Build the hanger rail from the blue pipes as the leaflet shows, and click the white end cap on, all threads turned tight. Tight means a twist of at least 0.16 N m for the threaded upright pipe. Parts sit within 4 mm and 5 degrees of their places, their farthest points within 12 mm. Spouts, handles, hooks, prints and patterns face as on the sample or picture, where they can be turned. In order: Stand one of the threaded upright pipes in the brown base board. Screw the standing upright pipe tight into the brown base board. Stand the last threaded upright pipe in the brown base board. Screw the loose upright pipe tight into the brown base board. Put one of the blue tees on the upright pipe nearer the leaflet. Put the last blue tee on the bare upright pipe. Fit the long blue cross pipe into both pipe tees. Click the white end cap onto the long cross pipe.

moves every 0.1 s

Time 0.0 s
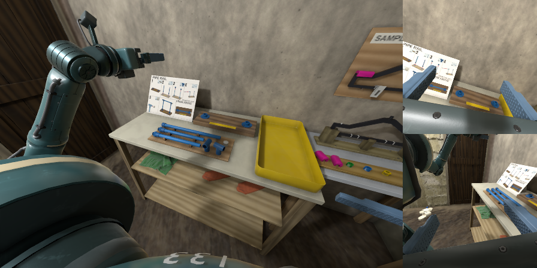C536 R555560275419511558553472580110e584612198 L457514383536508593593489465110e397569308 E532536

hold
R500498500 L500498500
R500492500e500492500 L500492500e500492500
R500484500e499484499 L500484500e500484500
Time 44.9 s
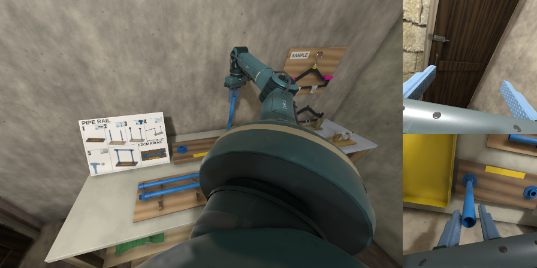C537 R544571427500600501420500440030e559534355 L355513180406508533532489594110e431568124 E440537

R501491499500496501500
R499482498501491500500
R497473498502485500500
R489474501505481503500
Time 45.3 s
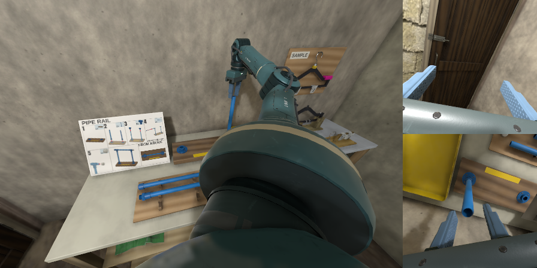C537 R543564426499600502429501430044e559532355 L355513180406508532532489594110e431568124 E440537

R477485505511482507500
R464498510517484510500
R454507514522486513500e507545498
R450512513523487515500e504550496
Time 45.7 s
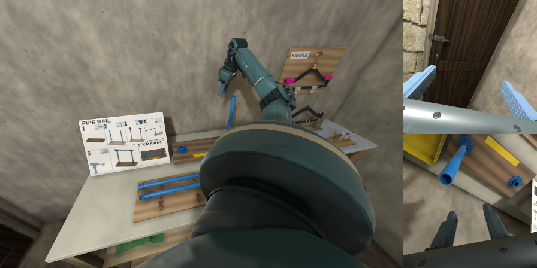C537 R526562431479594527449513415044e562543354 L355513180406508532532489594110e431569124 E440537

R452514508521488514500
R454516500518487513500
R458520491514487511500
R463524481509488509500
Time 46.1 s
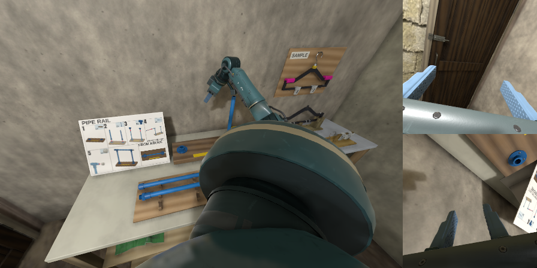C537 R507570429457580542462526411044e562563350 L355513180406508532532489594110e431568124 E440537

R468527472504489506500
R473531464501489504500
R477535456498489502500
R479536451495489500500
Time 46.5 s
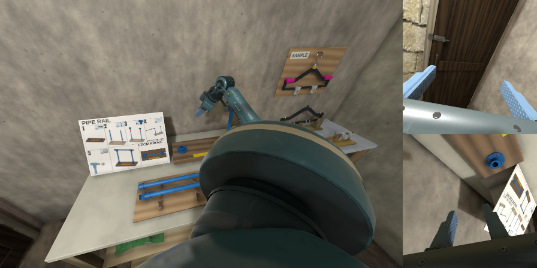C537 R496583413447578535476525406044e562579342 L355513180406508532532489594110e431568124 E440537

R480536450494490500500
R480537450494490500500
R480538449494489499500
R480536450495489499500
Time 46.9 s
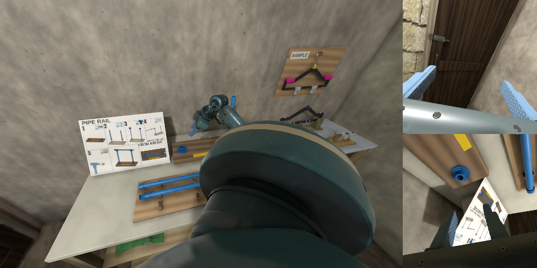C537 R487600391444580520491518402044e563590332 L355513180406508532532489594110e431568124 E440537

R480536449495489500500
R481536450495490500500
R481536451494490499500
R481536450494489499500
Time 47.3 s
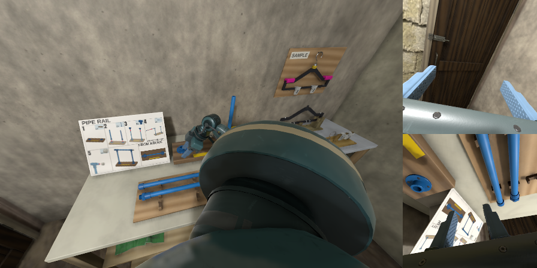C537 R479615369443582505506510401044e564597322 L355513180406508532532489594110e431568124 E440537

R481536449494489500500
R481535451495490500500
R482533453495490500500
R486527461496492500500
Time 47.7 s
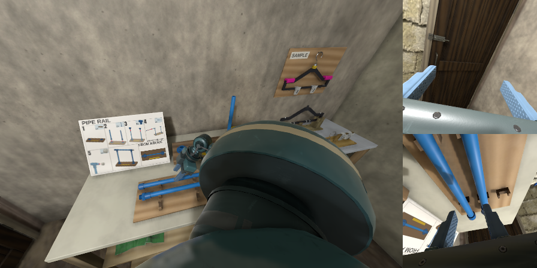C537 R471631348444582490521503402044e564602314 L355513180406508532532489594110e431568124 E440537

R490519473497494500500
R495510486
R498504495
hold
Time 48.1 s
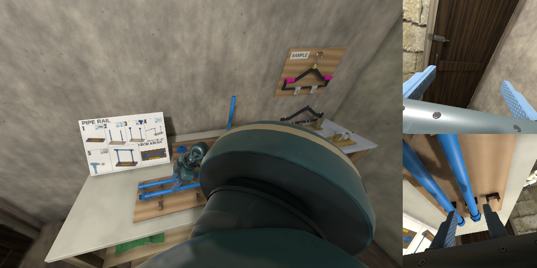C537 R469634343444582487525501403044e563604311 L355513180406508532532489594110e431568124 E440537

R500500500
hold
R500503500
R500507500
R500513500
R500520500
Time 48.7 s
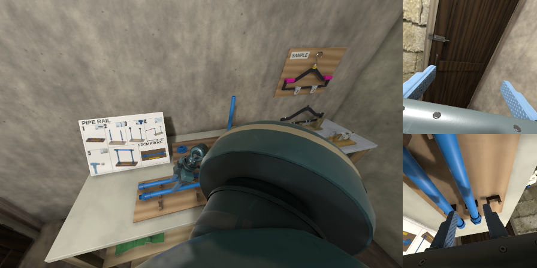C537 R469638343444582487525501403044e563604310 L355513180406508533532489594110e431568124 E440537

R500523500
R501522500
R501518500
R500512500
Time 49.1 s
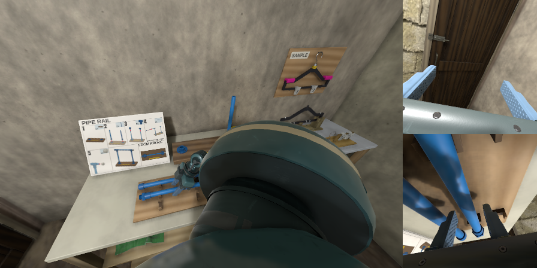C537 R470647343444582487525501403044e562606307 L355513180406508533532489594110e431568124 E440537

R500506500
hold
hold
hold
R500500500500500500460
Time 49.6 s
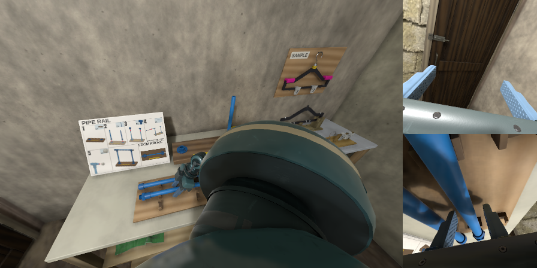C537 R470648343444582487525501403044e562606307 L355513180406508533532489594110e431568124 E440537

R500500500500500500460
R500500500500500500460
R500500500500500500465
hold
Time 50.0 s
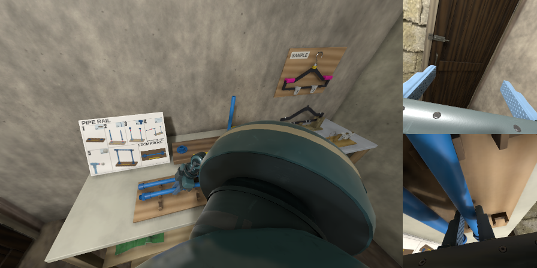C537 R470648343444582487525501403020e562606307 L355513180406508533532489594110e431568124 E440537

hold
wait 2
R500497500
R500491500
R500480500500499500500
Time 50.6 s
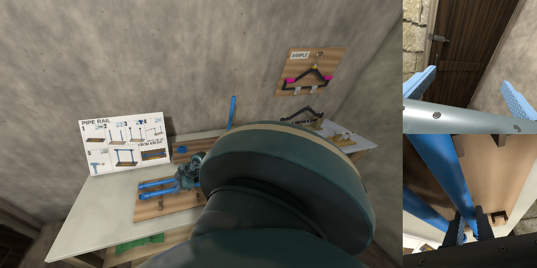C537 R470647343444582487525501403019e562606307 L355513180406508533532489594110e431568124 E440537

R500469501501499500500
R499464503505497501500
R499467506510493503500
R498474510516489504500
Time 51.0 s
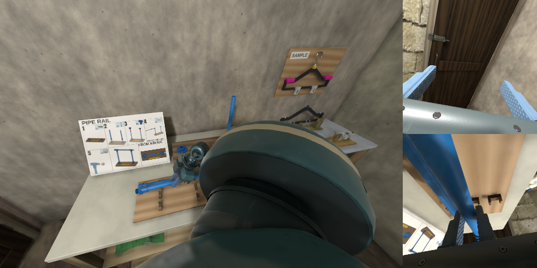C537 R469633344443582490530509405021e564603312 L355513180406508532532489594110e431568124 E440537

R498481513521486506500
R497484515525483507500
R497485516527482507500e514488504
R496485516527483507500e514488503
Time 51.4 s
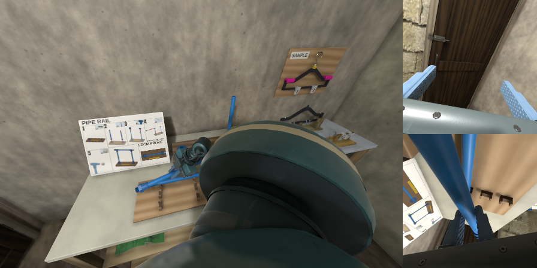C537 R468625350437577504549543424019e568599314 L355513180406508533532489594110e431568124 E440537

R496485516526483507500
R496485517527482507500
R497484518528482506500
R497484518527483505500
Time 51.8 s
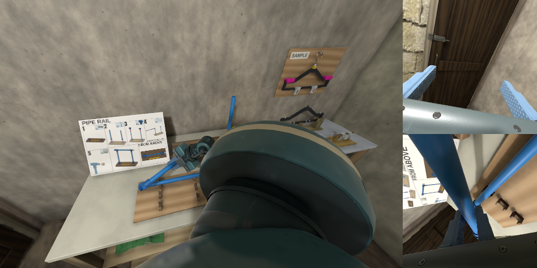C537 R467620356428568514558569457019e573594316 L355513180406508533532489594110e431569124 E440537

R496484520527483505500
R496485521527483505500
R496484522528483504500e508481516
R496484524529483503500e506478519
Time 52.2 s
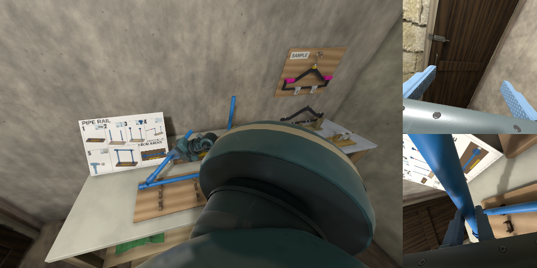C537 R465612366418554520557582509019e577587321 L355513180406508533532489594110e431568124 E440537

R495484524529483503500e504479519
R495484524529484503500
R496484525529484503500
R496483525529484503500
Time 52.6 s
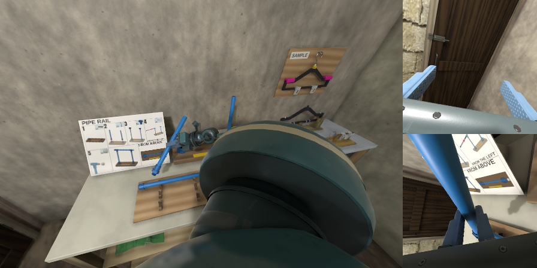C537 R462605377411542519545570555019e577579329 L355513180406508533532489594110e431568124 E440537

R495483524529484503500
R496484524528484502500
R498485524527483501500
R500487524525481499500
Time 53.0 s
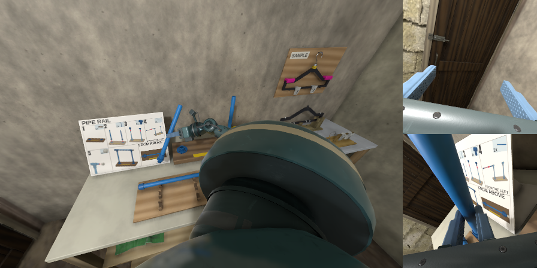C537 R461598388406533512526541587019e570585332 L355513180406508533532489594110e431568124 E440537

R503489524523479497500
R506490524520477495500
R510491525517475492500
R511493524514476490500
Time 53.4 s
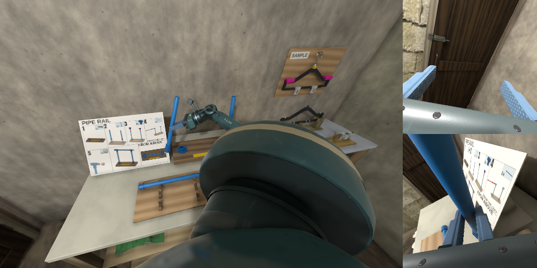C537 R463593398408539490495513599019e559580343 L355513180406508533532489594110e431568124 E440537

R512495521511480490500
R512496518508483491500
R511498516507485492500
R510504515507486493500
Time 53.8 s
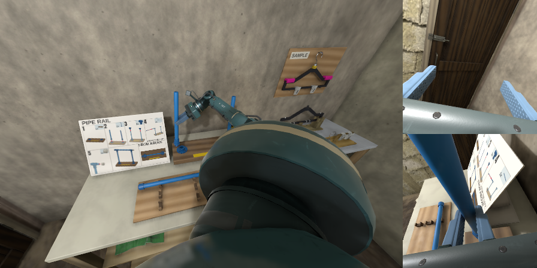C537 R468592406418551474472503596019e547569354 L355513180406508533532489594110e431568124 E440537

R508510512506489494500
R503512507503494497500
R500511502
R500506500
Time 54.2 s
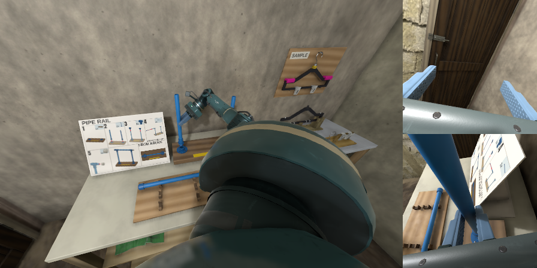C537 R471596409426558467460499591019e538567357 L355513180406508532532489594110e431568124 E440537

hold
hold
hold
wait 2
R499501500501500499500
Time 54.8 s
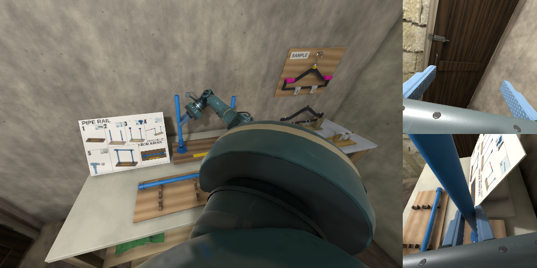C537 R471597409425558468460499592019e538567357 L355513180406508533532489594110e431568124 E440537

R499503500
R499505500
R499506499500500499500
R499506500
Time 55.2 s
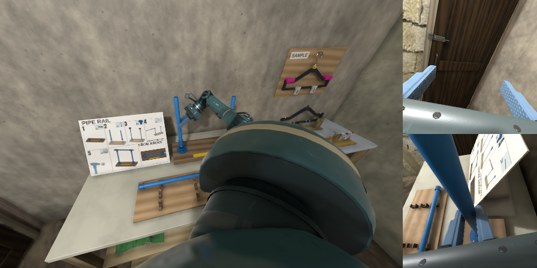C537 R471599409426560468460499592019e538568357 L355513180406508533532489594110e431568124 E440537

R500506500
R500506500
R500506500
R500505500
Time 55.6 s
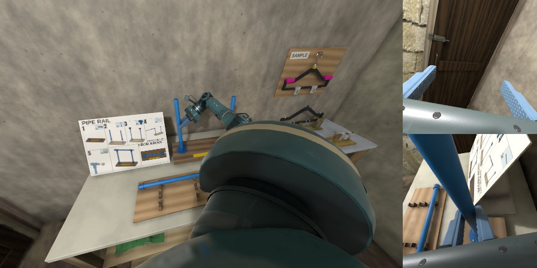C537 R471602409427560468460499592019e538568357 L355513180406508533532489594110e431568124 E440537

R500505500
R500504500
R500503500
hold
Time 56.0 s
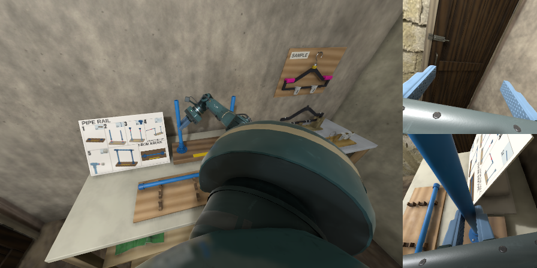C537 R471603410426560468460499592019e537569356 L355513180406508533532489594110e431568124 E440537

hold
hold
R499501500501503500500
R499501500501507500500
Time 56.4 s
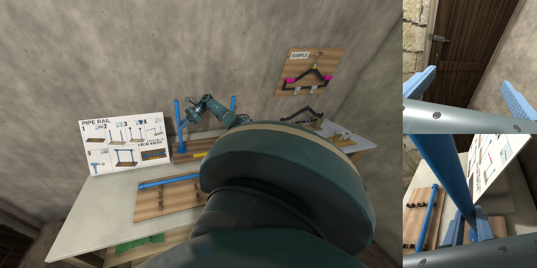C537 R471603410426560470461499592019e538569356 L355513180406508533532489594110e431568124 E440537

R499502500500512500500e528501493
R499502501500516500500
R499503501500519499500
R499503501500521499500
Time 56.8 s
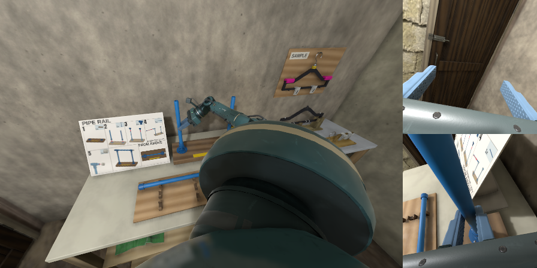C537 R470603410421560490487499599019e552569353 L355513180406508533532489594110e431569124 E440537

R499503501500522499500
R499503501500521499500
R499503501500521499500
R499503501500521499500e519488493
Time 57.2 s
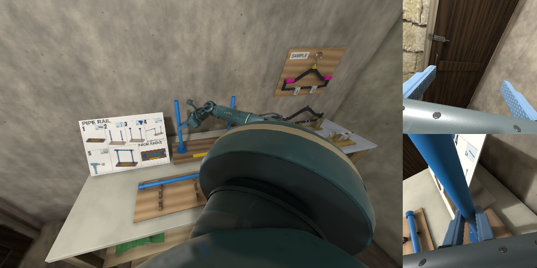C537 R470603411421560512514498599019e564564349 L355513180406508533532489594110e431569124 E440537

R500504501500522499500
R500504502500522499500
R500504501500520498500e506484501
R499504501500520498500e502499499
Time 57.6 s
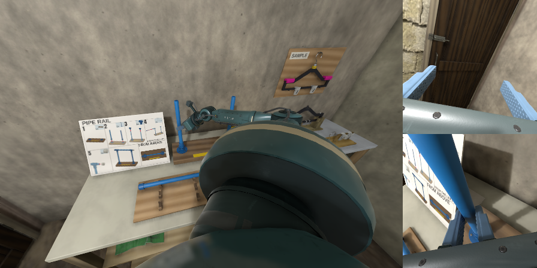C537 R470603411430559539547498588019e569558347 L355513180406508533532489594110e431568124 E440537

R499504501500520499500e499511497
R500504501500520499500
R500503502500521499500
R500502502500520499500
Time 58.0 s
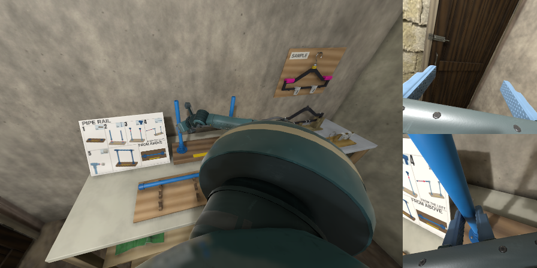C537 R470603411444559558572499570019e568566345 L355513180406508532532489594110e431569124 E440537

R499502502500515499500
R499502501500509499518
R499502501500504499500
hold
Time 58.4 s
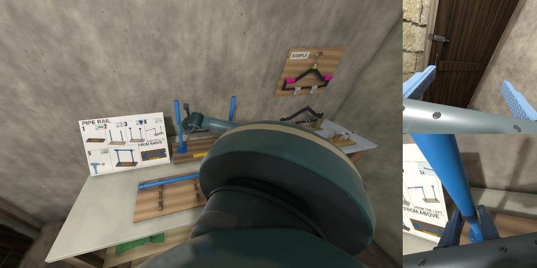C537 R470604411452560564579498561033e565571345 L355513180406508532532489594110e431569124 E440537

hold
R501498501
R500493501500497500500
R500485500500494500500
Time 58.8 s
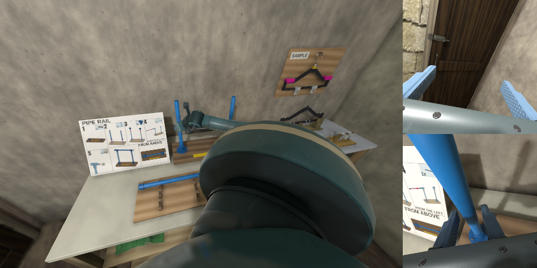C537 R470602411450560563578498563037e566570345 L355513180406508533532489594110e431569124 E440537

R500472500500488500500
R499459499500481500500
R499453499499479498500
R499455499498480497500
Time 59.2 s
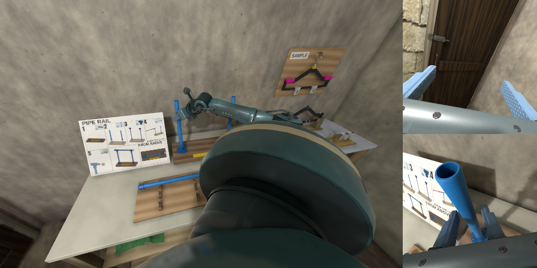C537 R470584411437561548559498581037e569561347 L355513180406508533532489594110e431569124 E440537

R499462499495483493500
R500469499492487489500
R500479499489492483500
R501486499487497479500
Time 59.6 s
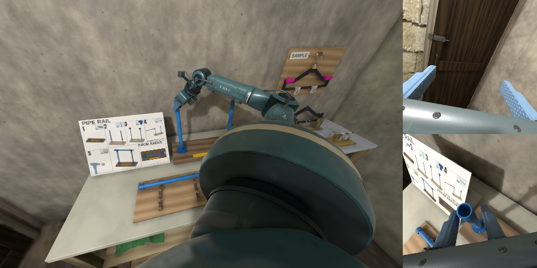C537 R470572411444578528544499590037e564547353 L355513180406508532532489594110e431569124 E440537

R502493499486501474500
R504497499484503471500
R504497499484504471500e440446508
R502496499486504473500e436463504
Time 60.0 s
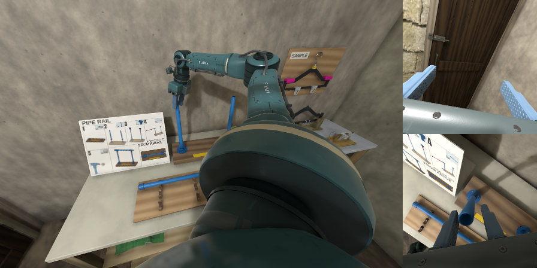C537 R471570410482598509548501588037e544520358 L355513180406508532532489594110e431568124 E440537

R501496498489503479500e446479502
R501497499493502486500
R501499500497501493500
R501499500499500498500
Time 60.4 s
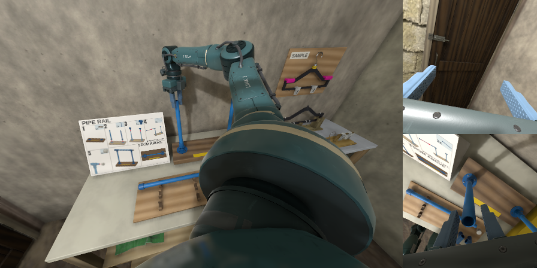C537 R471569409499600501550500586037e527514358 L355513180406508532532489594110e431568124 E440537

R501500500
hold
R500500500500498500496
R500500500500480500500
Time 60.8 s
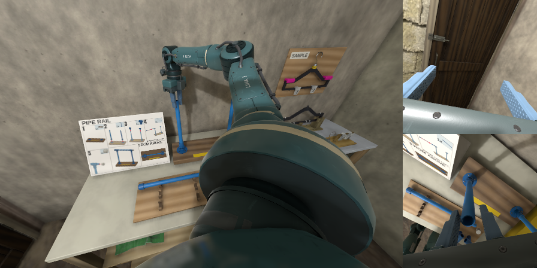C537 R471569409500600500546500589033e526514358 L355513180406508533532489594110e431568124 E440537

R499501500500459500500
R499501500500448500500
R500501501501446500500
R500500501501446500500e503505502
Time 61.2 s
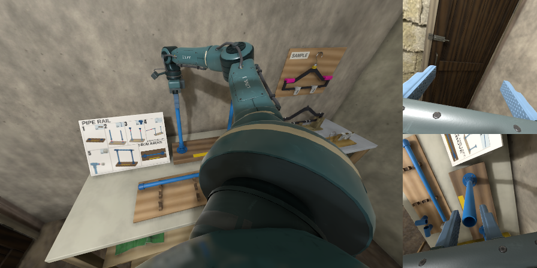C537 R471570410500600501473499596033e527515358 L355513180406508533532489594110e431568124 E440537

R500500500500446500500
R500501500500446500500
R499501500500446500500
R499500500500445500500
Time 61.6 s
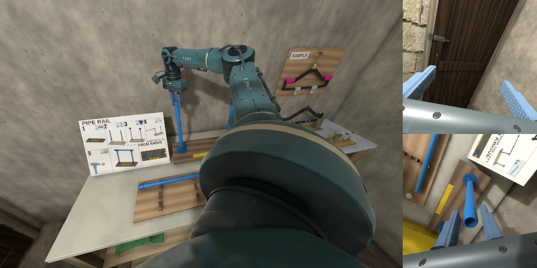C537 R471570409500600502412499547033e527517359 L355513180406508533532489594110e431569124 E440537

R499500500500445499500e500505501
R500501500500446499500
R500501501500446500500
R499500500500446500500
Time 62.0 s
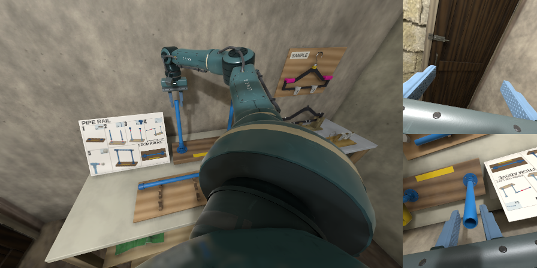C537 R470570410500600502402500479033e528518359 L355513180406508533532489594110e431568124 E440537

R499500500500449500466
R500500500500466499500
hold
R500500500500498500500
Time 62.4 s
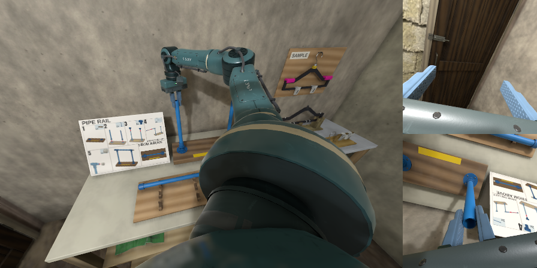C537 R470570410499600502425501434020e528518359 L355513180406508533532489594110e431568124 E440537

hold
hold
R500501500500522500500e500502501
R500501500500545500500
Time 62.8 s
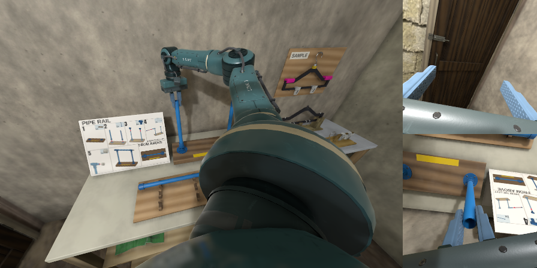C537 R470570410500600502412501452020e528519359 L355513180406508533532489594110e431569124 E440537

R500501500500554500500
R500501500500554501500
R500501500500554501500
R500501500500554501500e500500500
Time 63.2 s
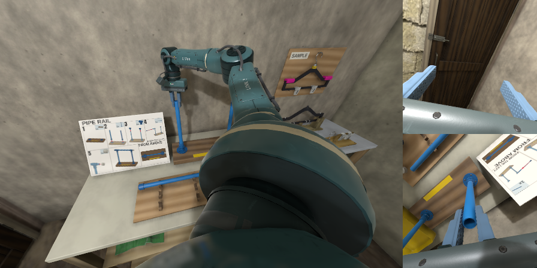C537 R470570410500600502402500520020e527517359 L355513180406508533532489594110e431569124 E440537

R500501500500554501500
R500501500500555501500
R499501500501554501500
R499501500501554501500
